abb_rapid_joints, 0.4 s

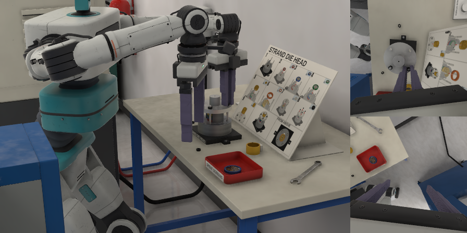R joints 111 57 -94 89 -79 103 -147, 479 -345 225, 0 0 -100, 0 -100 0, 128. L joints 89 40 -82 97 89 -98 -165, 481 186 125, 1 0 -100, 68 74 1, 12. Torso joints 283. Base. Camera 762 -1642 706, -23 92 -32, 97 24 -2
T_ROB_R: MoveAbsJ [110.7,56.7,-94.4,89.3,-78.7,103.0,-146.5], vmax, fine, tool0;
T_ROB_R: g_MoveTo 128.0;
T_ROB_L: MoveAbsJ [88.5,39.8,-81.6,97.0,89.4,-97.5,-165.5], vmax, fine, tool0;
T_ROB_L: g_MoveTo 12.3;
Set_torso [283.2];
Set_base [0.0,0.0,0.0];

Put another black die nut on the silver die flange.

T_ROB_L: MoveAbsJ [88.5,39.8,-81.5,97.0,89.4,-97.6,-167.8], vmax, fine, tool0;
T_ROB_L: g_MoveTo 27.3;
Set_base [0.1,-0.1,0.0];
